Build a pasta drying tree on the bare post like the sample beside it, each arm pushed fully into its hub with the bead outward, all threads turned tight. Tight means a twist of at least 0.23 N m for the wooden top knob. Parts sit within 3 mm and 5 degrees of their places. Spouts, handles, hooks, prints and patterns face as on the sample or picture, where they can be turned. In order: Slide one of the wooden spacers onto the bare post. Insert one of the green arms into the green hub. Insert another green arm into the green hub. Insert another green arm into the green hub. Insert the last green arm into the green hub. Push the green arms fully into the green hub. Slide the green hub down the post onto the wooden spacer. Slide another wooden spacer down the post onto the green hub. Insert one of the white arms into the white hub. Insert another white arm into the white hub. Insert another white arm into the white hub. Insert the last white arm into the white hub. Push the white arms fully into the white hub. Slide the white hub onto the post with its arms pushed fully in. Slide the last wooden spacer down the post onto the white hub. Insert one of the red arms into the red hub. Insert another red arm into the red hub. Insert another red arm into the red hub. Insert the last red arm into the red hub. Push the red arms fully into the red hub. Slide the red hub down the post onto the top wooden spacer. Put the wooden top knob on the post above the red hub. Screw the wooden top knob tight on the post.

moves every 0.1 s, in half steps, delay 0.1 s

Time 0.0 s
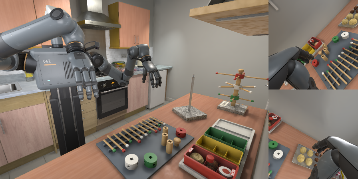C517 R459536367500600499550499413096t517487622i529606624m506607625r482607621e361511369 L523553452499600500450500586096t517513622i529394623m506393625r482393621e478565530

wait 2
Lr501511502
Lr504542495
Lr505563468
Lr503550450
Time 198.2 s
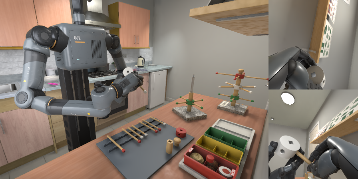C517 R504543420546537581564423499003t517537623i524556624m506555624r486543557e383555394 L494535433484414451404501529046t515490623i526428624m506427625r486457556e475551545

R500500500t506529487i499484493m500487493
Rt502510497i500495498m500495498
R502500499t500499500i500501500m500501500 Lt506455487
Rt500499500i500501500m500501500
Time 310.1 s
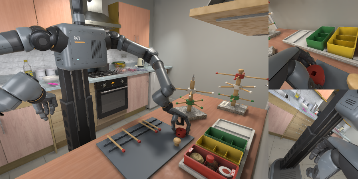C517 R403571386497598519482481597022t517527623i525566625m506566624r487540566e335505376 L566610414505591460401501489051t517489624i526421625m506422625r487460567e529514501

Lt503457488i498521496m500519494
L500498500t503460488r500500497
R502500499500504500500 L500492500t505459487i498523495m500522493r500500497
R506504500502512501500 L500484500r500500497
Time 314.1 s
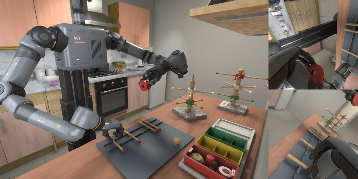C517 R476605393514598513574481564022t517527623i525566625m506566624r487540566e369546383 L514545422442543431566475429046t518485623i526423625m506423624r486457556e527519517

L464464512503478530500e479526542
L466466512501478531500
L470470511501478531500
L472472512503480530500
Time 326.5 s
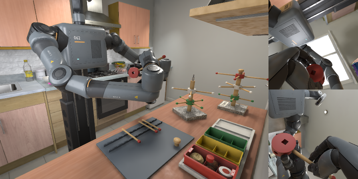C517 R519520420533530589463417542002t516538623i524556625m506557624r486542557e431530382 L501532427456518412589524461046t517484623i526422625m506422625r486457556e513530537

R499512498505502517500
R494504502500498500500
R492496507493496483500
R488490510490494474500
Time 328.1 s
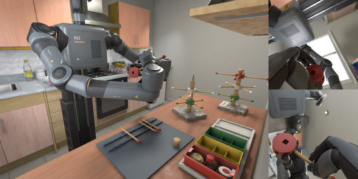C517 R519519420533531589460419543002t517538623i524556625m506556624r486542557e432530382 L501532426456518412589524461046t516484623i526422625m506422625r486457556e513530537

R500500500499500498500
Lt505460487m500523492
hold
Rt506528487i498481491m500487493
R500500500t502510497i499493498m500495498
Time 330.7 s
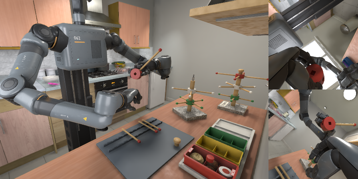C517 R500569403539579547534441573023t517527624i525566625m506566625r487540566e392538371 L504534426460514410591492459045t517484623i526422625m506422625r486457556e514529538

R480594516482522524500
R482590518482522524500
R487582518482522524500e488502503
R490576517484522523500
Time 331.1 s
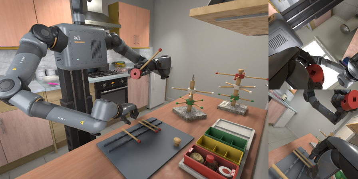C517 R496590406529591530556458572023t517527624i525566625m506566625r487540566e386539372 L504534426460514410591493459045t517484623i526422625m506422625r486457556e514529538

R494566514484522523500
R495554510483520521500
R497536505488514516500
R499522502495508510500
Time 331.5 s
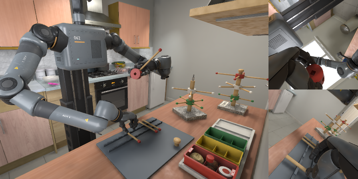C517 R494604409516598514572478565023t517527624i525566625m506566625r487540566e388537370 L504534426460514410591493459045t517484623i526422625m506422625r486457556e514529538

R501510502497504505500
R500502500498502501500
hold
hold
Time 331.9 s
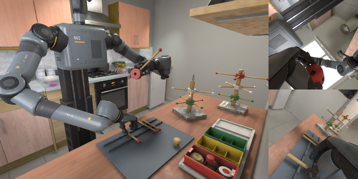C517 R494605409515598512574481564023t517527624i525566625m506566625r487540566e389537369 L504534426460514410591493459045t517484623i526422625m506422625r486457556e514529538

Rt500504500i500497500m500497500
R500502500t500505499i500497499m500498499
R498506501t501517495i499491498m500492497r500500498
R498508501t500502500i500499500m500499500r500500501
R498508501501500502500t501511497i500495499m500495499r500500499
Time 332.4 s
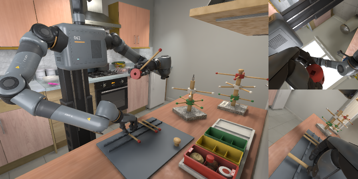C517 R494606409515598512574481564007t518538621i525560624m506561623r487540566e389537370 L504534426460514410591493459045t517484623i526422625m506422625r486457556e514529538

R500508500t499494502i500502501m500501502r500500501
R500508500t500503499i500497499m500498499r500500499
R498508501t499493502i500502501m500502501r500500501
R500508500
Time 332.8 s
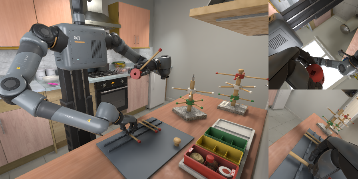C517 R494608408514598513574481564007t517537622i525560624m506560624r487540566e389538370 L504534426460514410591493459045t517484623i526422625m506422625r486457556e514529538

R500508500
R500508500
R500506500
R500504500t500499500
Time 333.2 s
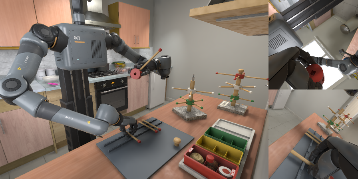C517 R494610409514598513574481564012t517533623i525561625m506562624r487540567e390539371 L504534426460514410591493459045t517484623i526422625m506422625r486457556e514529538

R500504500
R500506500
R500506500
R500506500
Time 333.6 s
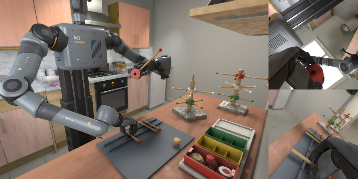C517 R494611409514598513574481564013t517532623i525561625m506562624r487540567e390539372 L504534426460514410591493459045t517484623i526422625m506422625r486457556e514528538

R500508500
R500500500
hold
hold
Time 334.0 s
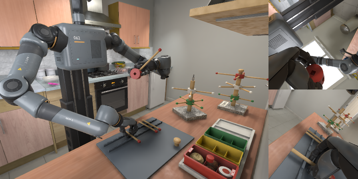C517 R494611408514598513574481564013t517532623i525561625m506562624r487540567e390539372 L504534426460514410591493459045t517484623i526422625m506422625r486457556e514529538

hold
hold
hold
R498498501t500499501
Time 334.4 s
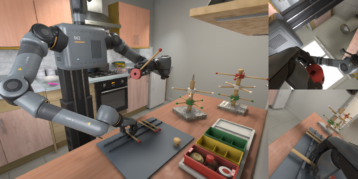C517 R494611408514598513574481564013t517532623i525561625m506562624r487540567e390539372 L504534426460514410591493459045t517484623i526422625m506422625r486457556e514529538

R498496501
hold
R500498500
Rt500501499
hold
Rt500505500i500497500m500497500
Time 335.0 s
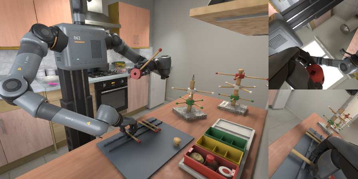C517 R494610409514598513574481564013t517532624i525561625m506562624r487540567e390539371 L504534426460514410591493459045t517484623i526422625m506422625r486457556e514529538

Ri500495500m500495500
Rt500505500i499495500m500495500
Rt500506500i500499500m500500499 Lt506460487
Rt502515495i499493497m500494497r500500499
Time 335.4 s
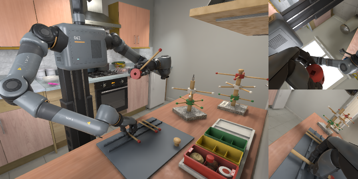C517 R494610409514598513574481564007t516535624i524558625m506559625r487540567e390539371 L504534426460514410591493459045t517484623i526422625m506422625r486457556e514529538

Rt504529487i499485494m500487493r500500497
Rt506538478i498479490m500480489
Rm500481490r500500497
Ri498478490m500480490r500500497
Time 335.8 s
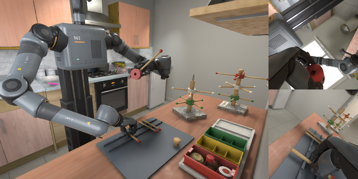C517 R494610408514598513574481564003t516539623i524558625m506558624r487540564e390539371 L504534426460514410591493459045t519485623i526422625m506423625r486457556e514529538

Rr500500497
Rr500500497
R500498500 Lt503460487
R500492500r500501497
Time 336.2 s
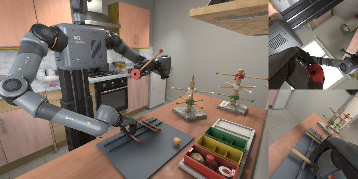C517 R494610409514598513574481564003t516539623i524558625m506558624r487540560e390539371 L504534426460514410591493459045t518485623i526422625m506423625r486457556e514529538

R500486500
R500474500502500499500
R500462500508500498500r500501498
R503456497519502494500
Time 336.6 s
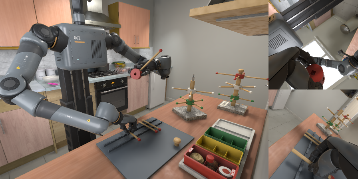C517 R494605409515598515574479564003t516539623i524558625m506558624r487541557e388537370 L504534426460514410591493459045t518485623i526422625m506423625r486457556e514529538

R506454492529504492500
R512450490533506491500
R520446490535506490500
R526442490535506492500
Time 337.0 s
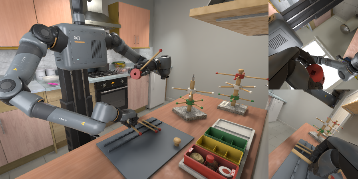C517 R496595408521592533574463556003t516539623i524558625m506558624r487542556e385539372 L504534426460514410591493459045t518485623i526422625m506423625r486457556e514529538

R531438491535506492500
R533436491535506490500
R533436491535506490500
R535434490535506490500
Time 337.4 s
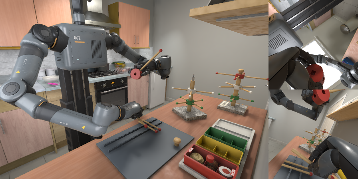C517 R504579406529576558573443538003t516539623i524558625m506558624r487542556e388543376 L504534426460514410591493459045t518485623i526422625m506423625r486457556e514529538

R537434491535506490500
R536438496535506492500
R535440498535506492500
R532444501535506490500
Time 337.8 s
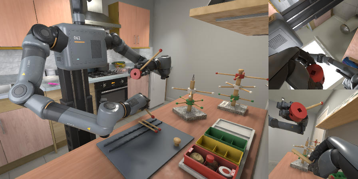C517 R511566406535560572571433521003t516539623i524558625m506558624r487542556e393545379 L504534426460514410591493459045t518485623i526422625m506423625r486457556e514529538

R528446504535506490500
R524454510535506490500
R518460513535506490500
R513470517533506492500 Lt503460488
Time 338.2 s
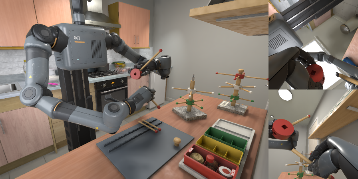C517 R517553408543533584565424497003t516539623i524558625m506558624r487542556e398550386 L504534426460514410591493459045t518485623i526422625m506423625r486457556e514529538

R508478521531506493500
R501488518523504493500t508536480m500480489r500501500
R499494513513502496500
R498498507506502498500
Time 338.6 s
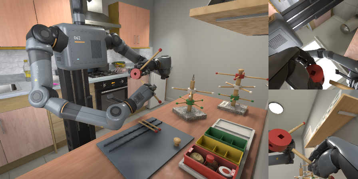C517 R518549411546517587562424482003t517539623i524558625m506557624r486543556e399553393 L504534426460514410591493459046t517485623i526423625m506423625r486457556e514529538

R499500502
hold
hold
R499498502499498498500
R499496502499498496500
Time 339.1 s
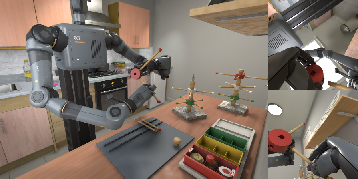C517 R518549411547516587562424481002t517538623i524558625m506557624r486543556e399554394 L504534426460514410591493459046t516485623i526423625m506423625r486457556e514529538

R497492503496498495500
R495490506496498493500e502504508
R493490506496498493500e501504510
R493492506498500494500e497502505
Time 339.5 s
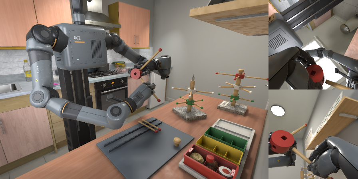C517 R518548412546516587559421483002t517538623i524558625m506557624r486543556e399554395 L504534426460514410591493459046t516485623i526423625m506423625r486457556e514529538

R493492506e494500500
R493494504e492502500
R493494504e492502500
R493492504e494502502
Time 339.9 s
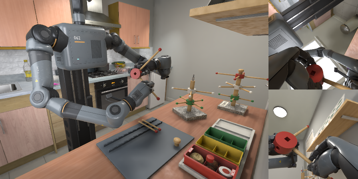C517 R516546413547515587557419484002t517538623i524558625m506557624r486543556e398555395 L504534426460514410591493458045t516485623i526423625m506422625r486457556e514529538

R495492506
R495494506 Lt507460487
Rt505537480i498478490m500482490
hold
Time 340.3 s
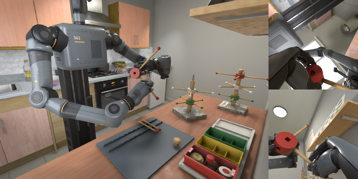C517 R516546414547515587557419484002t517538623i524558625m506556624r486543556e397555396 L503534427459514410590493458045t514484623i526423625m506422625r486457556e514528538

hold
R497492503496498495500
R497488503493498492500
R499486504492496486500
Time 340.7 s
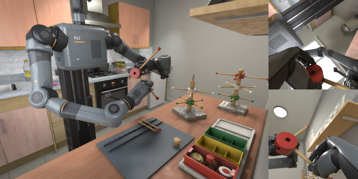C517 R515545414547516587556418485003t516538623i524558625m506557624r486543556e398555395 L503534427459514410590493458045t515484623i526423625m506422625r486457556e514528538

R501484504490494480500
R503484503490494480500 Lt508460488
R504488505493494483500
R498494507501498498500
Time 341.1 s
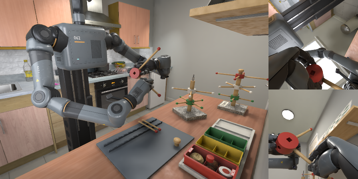C517 R516543413547516587546411492003t516538623i524558625m506557624r486543556e402554394 L503534427459514410590493458045t516484623i526422625m506422625r486457556e514528538

R490504507508502514500
R483508507511506524500
R481508507514506525500
R483506507513506523500
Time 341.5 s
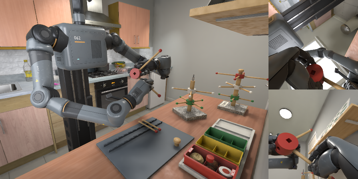C517 R516545414547516587553416487003t515538623i524557625m506557624r486543556e398555395 L503534427459514410590493458045t518484623i526422625m506422625r486457556e514528538

R488504508509504516500
R497496505500498500500
R503490503494494487500
R507484502489492478500
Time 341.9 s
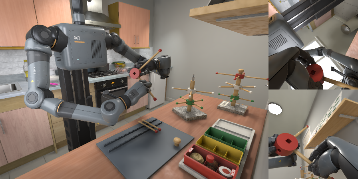C517 R514546414548517586560422482003t516538623i524558625m506557624r486543556e394555395 L503534427459514410590493458045t517484623i526422625m506422625r486457556e514528538

R507484502489492476500t508537480
R505490503496496487500
R499498504502498499500
R498502501501500504500
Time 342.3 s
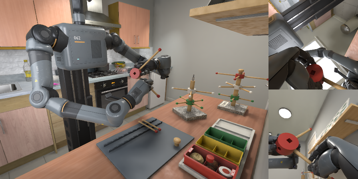C517 R516544413547516587552415487003t516538623i524557625m506557624r486543556e398554395 L504534427459514410590493458045t517484623i526422625m506422625r486457556e514528538

R501504498501500504500
hold
hold
hold
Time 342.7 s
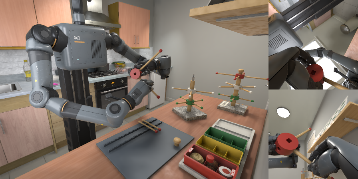C517 R516545413547516587554417486003t517538623i524557625m506557624r486543556e398554394 L504534426460514410591493458045t518484624i526422625m506422625r486457556e514528538

hold
R497502503503500503500
R497504503507500508500 Lt503460487
R496506501507502510500
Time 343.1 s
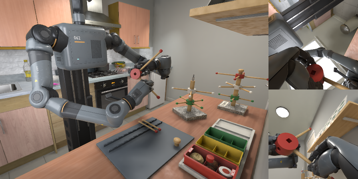C517 R516546413547516587556418485003t517538623i524557625m506557624r486543556e398554395 L504534426460514410591493458045t519484624i526422625m506423625r486457556e514528538

R496506501507502508500
R497504503504500505500
hold
R498500501501500502500
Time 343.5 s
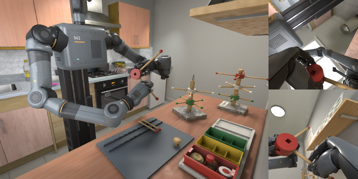C517 R515547414546515587560422482003t517538623i524557625m506557624r486543556e396555395 L504534426460514410591493458045t518484624i526422625m506423625r486457556e514529538

hold
hold
Rt505529487i499483493m500486493
R500500500t501510497i500494498m500495498
Rt500499500i500501500m500501500
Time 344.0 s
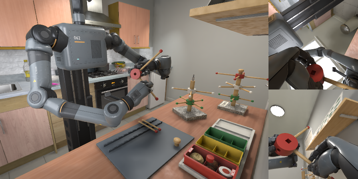C517 R515547414546515587560422482003t517538623i524557625m506557624r486543556e396555395 L504534426460514410591493458045t518484624i526422625m506422625r486457556e514529538

Ri500501500
Rt500499500i500502500m500502500
Rt500499500i500502500m500502500
Rt500494500i500505500m500505500r500499502 Lt502460487
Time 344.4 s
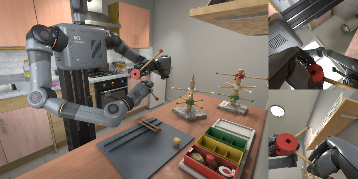C517 R515547414546515587560422482008t516535624i525560625m506559625r486543556e396555395 L504534426460514410591493459045t518484624i526422625m506423625r486457556e514529538

Rt500491499i501507499m500508499r500499505
Rt500493500m500506500r500499505
Ri500502500m500503500r500499505
Rm500500501r500499505
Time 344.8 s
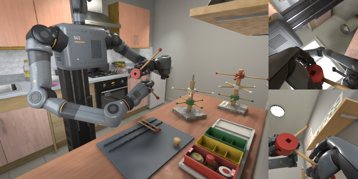C517 R515547414546515587560422482023t516527624i525567624m506567625r487541562e396555395 L504534426460514410591493459045t516485623i526423625m506422625r486457556e514528538

Rm500499500r500499504
Rr500499503
R496498495
R495498489
